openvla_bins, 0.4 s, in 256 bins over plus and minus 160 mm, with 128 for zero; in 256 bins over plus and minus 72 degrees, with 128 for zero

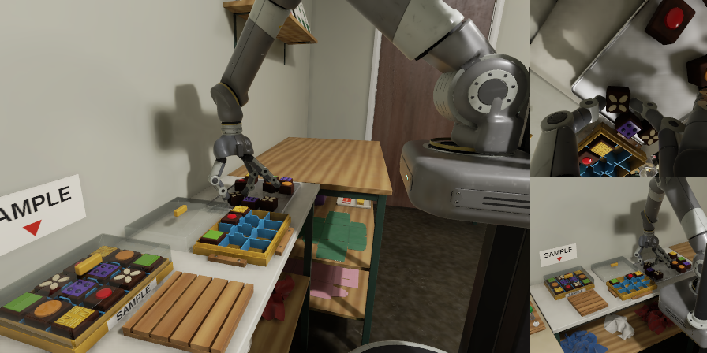R -87 45 893, 3 96 29, 91 -15 39, 38, tips 0 -33 175, 30 124 158, 0 28 178, -30 124 158. Camera 336, 0 -96 -28

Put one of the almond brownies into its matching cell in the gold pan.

128 118 125 128 128 128 37 128 129 128 128 121 133 128 128 128 128 121 134
